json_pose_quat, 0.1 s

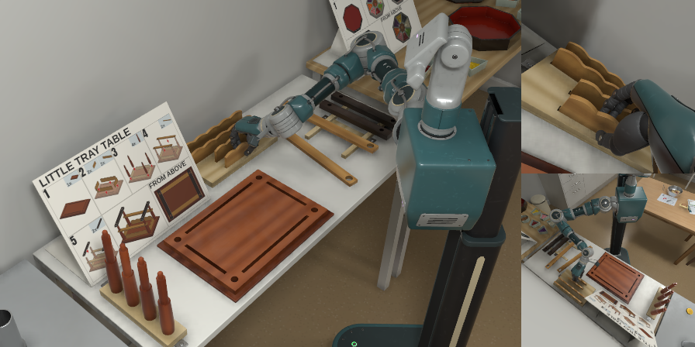R 485 -394 51, 18 -16 -97, 74 -63 24, 21, tips 15 29 124, 24 65 125, 6 65 125, -10 40 66, -22 39 59. Base. Camera 414 1136 1308, 1 -75 -66, -100 -2 1
{"arm": {"position": [0.485, -0.394, 0.051], "rotation": [0.109, 0.901, 0.417, 0.047], "gripper": 0.021, "thumb": [0.015, 0.029, 0.124], "index": [0.024, 0.065, 0.125], "middle": [0.006, 0.065, 0.125], "ring": [-0.010, 0.040, 0.066], "little": [-0.022, 0.039, 0.059]}, "base": [0.000, 0.000, 0.000]}

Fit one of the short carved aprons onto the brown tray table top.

{"arm": {"gripper": 0.010, "thumb": [0.015, 0.036, 0.125], "index": [0.022, 0.061, 0.125], "middle": [0.004, 0.061, 0.126], "little": [-0.021, 0.039, 0.060]}}
